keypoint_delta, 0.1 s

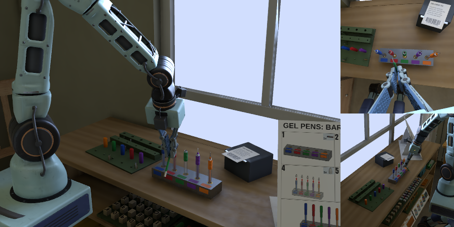R -6 507 1065, 7 94 33, 94 4 -33, 4. Camera 644, 0 34 94, 100 1 0

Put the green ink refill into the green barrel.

R501487485509486531501486536
